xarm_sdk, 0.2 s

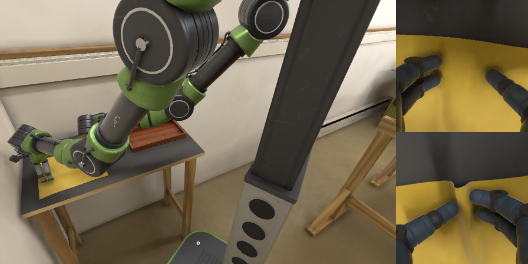R 593 87 834, -1 1 -100, -88 47 1, 15, tips 0 -12 139, 12 17 143, -12 23 144. L 685 251 837, -1 1 -100, 88 -47 -1, 49, tips 0 35 145, 12 -30 147, -12 -31 146. Base. Camera -133 499 1526, 40 -72 -57, -85 -52 7
right.set_servo_cartesian([593.2, 87.3, 834.1, 179.5, 0.2, -118.4])
right.set_gripper_position(101)
right.move_thumb(0.0, -12.3, 138.9)
right.move_index(11.5, 16.6, 142.6)
right.move_middle(-11.5, 23.1, 143.8)
left.set_servo_cartesian([685.1, 250.5, 837.0, -179.6, -0.2, 61.8])
left.set_gripper_position(327)
left.move_thumb(0.0, 34.9, 145.1)
left.move_index(11.5, -30.0, 146.6)
left.move_middle(-11.5, -31.4, 146.2)
base.move(0.0, 0.0, 0.0)

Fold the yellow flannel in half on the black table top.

right.set_servo_cartesian([594.8, 85.5, 831.4, 180.0, 0.0, -118.5])
right.set_gripper_position(197)
right.move_thumb(0.0, -19.2, 145.9)
right.move_index(11.5, 19.6, 146.6)
right.move_middle(-11.5, 30.4, 146.6)
left.set_servo_cartesian([685.1, 250.0, 832.0, -179.8, 0.0, 61.6])
left.set_gripper_position(61)
left.move_thumb(0.0, 11.0, 139.1)
left.move_index(11.5, -10.0, 141.6)
left.move_middle(-11.5, -13.4, 142.2)
base.move(0.2, 0.0, 0.0)
